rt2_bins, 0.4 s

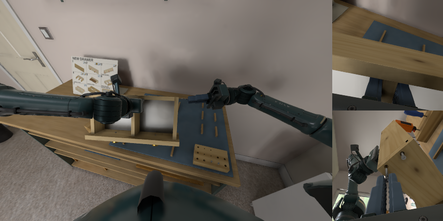R 462 -136 282, 3 100 -8, 43 -9 -90, 6. L 510 88 244, 82 -15 -56, -18 -98 1, 14. Base. Head -5 42. Camera 114 -7 550, 74 -7 -67, -9 -100 0

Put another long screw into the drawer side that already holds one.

0 128 136 127 130 128 124 255 128 128 128 128 128 128 254 128 128 128 128 128
